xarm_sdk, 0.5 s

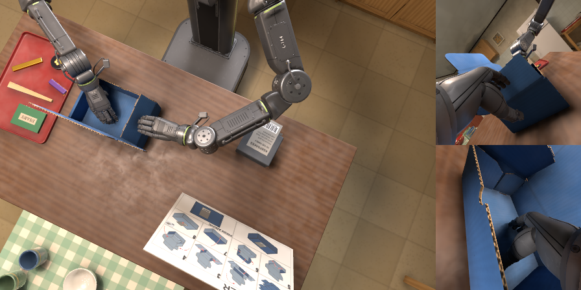R 516 -109 13, 3 2 -100, 70 72 3, 81, tips 13 -11 103, 18 89 104, 3 90 105, -11 90 102, -23 87 86. L 517 79 101, 8 -62 -78, -11 77 -62, 62, tips 13 -2 105, 17 -76 105, 3 -77 105, -11 -78 102, -23 -79 90. Base. Camera 608 341 1047, -12 -5 -99, -41 91 1
right.set_servo_cartesian([516.2, -109.0, 12.5, 178.0, 0.6, 135.8])
right.set_gripper_position(850)
right.move_thumb(12.8, -10.9, 103.1)
right.move_index(17.6, 88.8, 104.3)
right.move_middle(3.4, 90.2, 105.2)
right.move_ring(-10.9, 90.1, 102.4)
right.move_little(-23.3, 86.7, 86.4)
left.set_servo_cartesian([517.5, 78.6, 100.8, -141.3, -0.2, -172.2])
left.set_gripper_position(657)
left.move_thumb(12.7, -1.8, 104.7)
left.move_index(17.4, -76.4, 105.4)
left.move_middle(3.3, -77.2, 105.1)
left.move_ring(-10.7, -78.2, 101.9)
left.move_little(-23.2, -79.2, 90.2)
base.move(0.0, 0.0, 0.0)

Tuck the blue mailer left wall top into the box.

right.set_servo_cartesian([514.8, -110.4, 0.2, 180.2, 0.1, 136.0])
right.move_thumb(12.7, -9.9, 103.4)
right.move_index(17.6, 88.8, 104.5)
right.move_middle(4.2, 86.5, 107.3)
right.move_ring(-10.9, 89.5, 102.5)
right.move_little(-23.6, 87.1, 86.2)
left.set_servo_cartesian([518.8, 34.1, 80.7, -148.4, 2.9, -178.5])
left.set_gripper_position(663)
left.move_thumb(12.8, -1.6, 104.7)
left.move_index(17.6, -77.8, 105.4)
left.move_middle(3.3, -76.8, 105.1)
left.move_ring(-10.7, -78.1, 101.9)
left.move_little(-23.2, -79.2, 90.3)
base.move(0.1, -0.1, 0.0)
